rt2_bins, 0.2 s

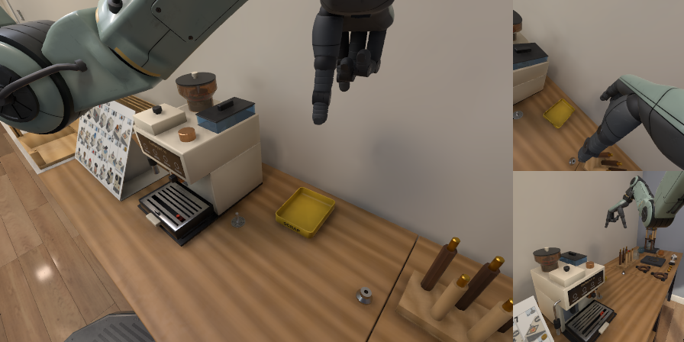R 469 -539 1159, 0 0 -100, 100 0 0, 81, tips 20 -13 147, 20 121 150, 8 53 95, -13 48 82. Camera 82 -630 1309, 68 42 -60, 49 -87 -6

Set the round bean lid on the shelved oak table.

0 128 128 128 128 128 128 75 128 128 128 128 125 129 128 128 124 128 128 128
